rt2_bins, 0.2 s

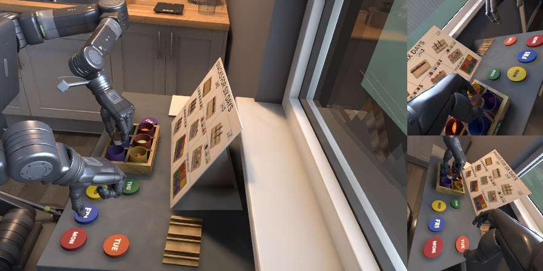R 442 -346 141, 0 0 -100, 64 77 0, 62, tips 15 8 124, 24 85 126, 6 85 126, -10 40 66, -21 39 59. L 428 -49 93, 3 -1 -100, -84 55 -3, 14, tips 15 -25 124, 15 -66 125, 7 -44 66, -10 -41 59, -22 -41 53. Base. Camera 597 -821 641, 8 82 -56, 100 -5 8

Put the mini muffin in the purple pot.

0 128 128 128 128 128 128 91 128 128 128 128 128 128 128 128 128 128 128 128 128 128 128 125 122 126 128 128 128 254 128 128 128 128 128 128 128 128 128 128 128 128 128 128 128 128 128 128
